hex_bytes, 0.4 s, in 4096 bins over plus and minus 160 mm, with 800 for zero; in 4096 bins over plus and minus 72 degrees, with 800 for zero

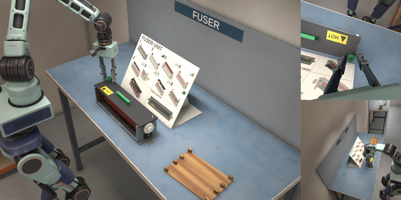R -217 883 1344, 0 100 0, -93 0 38, 37. Base. Camera 1013, -1 61 79, 100 2 0

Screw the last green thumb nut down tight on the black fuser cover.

7A480565C802801740AD0800800800
